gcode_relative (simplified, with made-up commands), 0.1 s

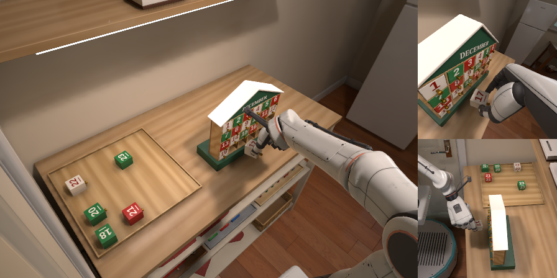R 523 -232 139, 31 12 -94, 32 -95 -2, 22, tips 21 37 176, 21 96 178, 9 64 89, -15 60 80, -31 59 73. Base. Camera 89 345 852, 55 -44 -71, -58 -81 6

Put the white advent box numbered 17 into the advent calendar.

G91 G1 X7.7 Y-24.9 Z0.0 A0.0 B-1.3 C-2.2 S6.6
